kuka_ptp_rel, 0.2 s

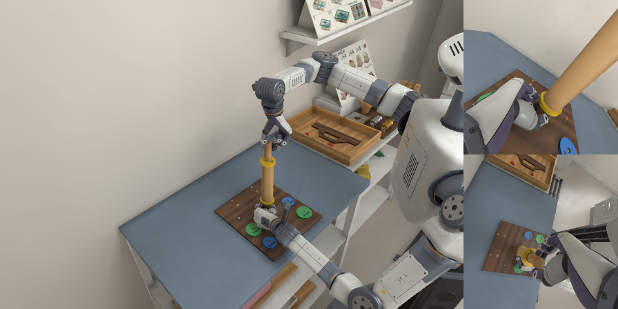R joints 104 34 -91 94 107 -106 -150, 527 -145 363, 37 24 -90, -76 -48 -44, 27, tips 15 25 124, 24 68 125, 6 67 126, -10 40 66, -22 39 59. L joints 25 13 -56 78 55 -13 48, 532 -138 67, -6 -92 -38, -100 7 0, 11, tips 15 -27 124, 16 -61 125, 7 -45 63, -10 -42 56, -22 -41 51. Torso joints 856. Base. Camera 480 733 1009, 16 -77 -61, -99 -16 -5

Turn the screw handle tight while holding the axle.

R: GRIP(9.7)
R: SET_thumb({thumb_x 2.0, thumb_y 14.8, thumb_z -4.8})
R: SET_index({index_x -1.8, index_y -5.7, index_z -1.7})
R: SET_middle({middle_x 0.0, middle_y -6.9, middle_z -2.9})
R: SET_ring({ring_x 0.0, ring_y 0.0, ring_z -3.1})
R: SET_little({little_x -0.1, little_y -0.2, little_z -1.3})
L: GRIP(0.0)
